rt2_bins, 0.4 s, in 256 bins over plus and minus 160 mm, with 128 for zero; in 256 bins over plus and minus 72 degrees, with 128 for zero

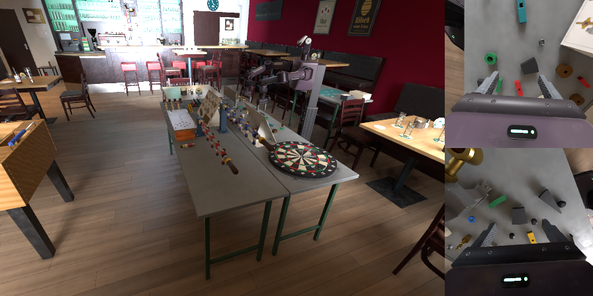R 583 -210 105, 0 0 -100, -99 16 0, 99. L 439 143 124, 0 0 -100, 81 58 0, 86. Base. Camera 755 2265 852, 3 -87 -50, -100 -5 2

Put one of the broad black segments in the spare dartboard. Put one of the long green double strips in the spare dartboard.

0 128 127 120 128 128 128 112 128 48 126 128 128 109 185 128 128 128
